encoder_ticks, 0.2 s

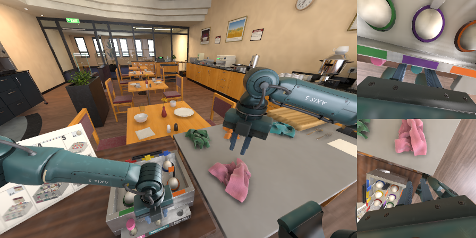R joints 115 76 -92 127 -71 104 -70, 322 -305 314, -1 1 -100, -84 -54 1, 22. L joints 93 7 -113 109 -95 68 -78, 322 -24 91, 0 0 -100, -1 -100 0, 44. Torso joints 431. Base. Camera 115 -30 584, 82 -29 -49, -33 -94 0
3353,2918,1002,3495,1240,3232,1255,22,3109,2131,761,3291,970,2818,1159,44,431,0,0,2048

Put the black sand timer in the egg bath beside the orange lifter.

3353,2918,1002,3495,1240,3232,1255,22,3125,2137,775,3303,986,2829,1158,44,431,0,0,2048
